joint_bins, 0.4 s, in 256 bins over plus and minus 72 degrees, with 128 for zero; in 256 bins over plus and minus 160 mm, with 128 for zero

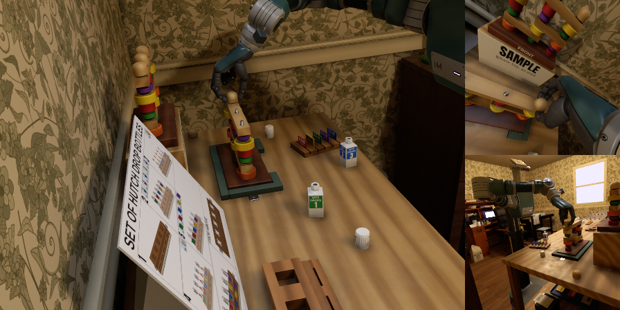R joints 105 54 -103 108 64 -72 71, 586 -188 177, 0 1 -100, 98 -19 0, 24, tips 13 27 124, 24 67 125, 7 67 125, -11 42 56, -22 42 51. Torso joints 697. Base. Camera 712 920 572, -9 -89 -45, -98 15 -10

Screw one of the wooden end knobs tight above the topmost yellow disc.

127 125 129 128 126 120 140 25 130 129 128 128 128 128 128 128 128 128 128 128 128 128 128 128 128 128 128
